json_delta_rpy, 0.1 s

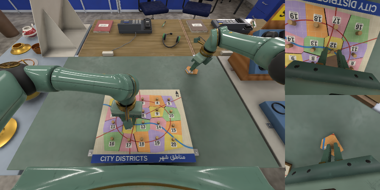R 665 -311 26, 13 11 -98, 64 -77 0, 11. L 324 58 32, -18 1 -98, 7 100 0, 29. Base. Head 0 57. Camera 160 0 501, 54 0 -84, 0 -100 0

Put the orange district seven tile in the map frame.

{"right": {"position": {"x": 0.2, "y": 0.2, "z": 5.5}, "grip": 0.00}, "left": {"position": {"x": -0.3, "y": 0.5, "z": 5.2}}}
